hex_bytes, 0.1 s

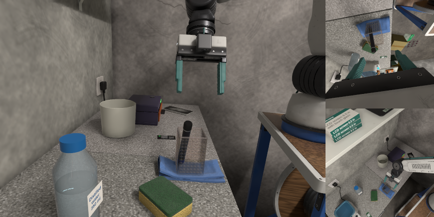R 91 84 465, 0 91 -42, 100 0 1, 86. Camera 1079, 1 28 96, 100 -4 0

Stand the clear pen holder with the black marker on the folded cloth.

800800800800800800386
